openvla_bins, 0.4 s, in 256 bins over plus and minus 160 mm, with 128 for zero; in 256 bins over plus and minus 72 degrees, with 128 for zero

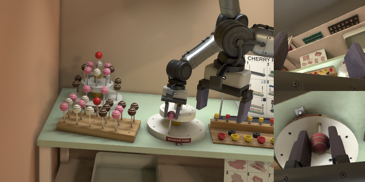R 132 90 1572, -15 98 15, -98 -17 7, 31. L 201 44 973, -8 94 34, -80 -27 54, 94. Base. Camera 724, 8 -94 -34

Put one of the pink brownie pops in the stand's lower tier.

127 136 130 128 128 128 82 128 128 128 128 128 128 255 128 128 128
